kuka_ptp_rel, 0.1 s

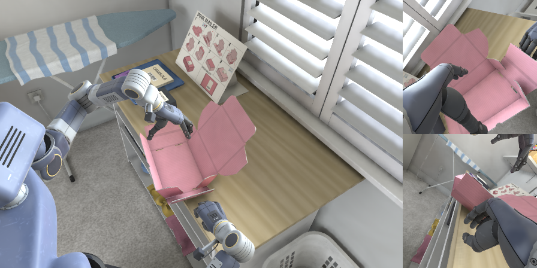R joints 42 38 -53 89 88 -83 -63, 460 -61 795, 3 41 -91, 5 91 42, 17, tips 13 31 123, 23 63 127, 3 62 126, -13 62 121, -28 63 109. L joints 43 91 -57 100 79 -101 34, 474 163 989, -16 6 -99, -94 30 17, 96, tips 15 19 119, 21 -113 121, 4 -114 121, -12 -114 118, -28 -111 97. Torso joints 443. Base. Camera 181 -528 1773, 36 59 -72, 85 -52 -1

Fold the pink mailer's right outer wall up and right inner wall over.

R: PTP_REL {A1 1.26, A2 -2.87, A3 0.87, A4 0.47, A5 1.34, A6 0.69, A7 -1.97}
R: GRIP(21.9)
R: SET_index({index_x -0.3, index_y 1.1, index_z -0.6})
R: SET_ring({ring_x 0.0, ring_y 0.9, ring_z 0.0})
R: SET_little({little_x 0.0, little_y 0.9, little_z 0.0})
L: PTP_REL {A1 1.94, A2 -2.05, A3 -0.77, A4 0.85, A5 -0.09, A6 0.19, A7 -2.83}
